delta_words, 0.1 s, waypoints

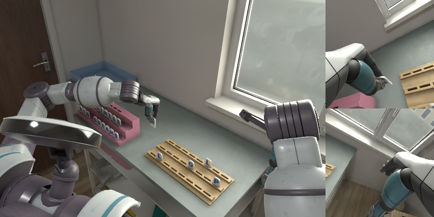R 330 491 467, 0 100 1, 81 -1 58, 119, tips 21 -14 152, 30 130 154, 6 130 155. L -42 719 1042, 6 99 8, -55 10 -83, 0, tips 21 -47 152, 25 -67 155, 9 -56 79. Camera 1738, 1 53 85, 100 -1 0

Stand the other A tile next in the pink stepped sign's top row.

R away 1 tipaway 0t500500500i500500500m500500500 L left 73 up 10 away 68 tipaway 0 open 1t502485495i502515494m500500500
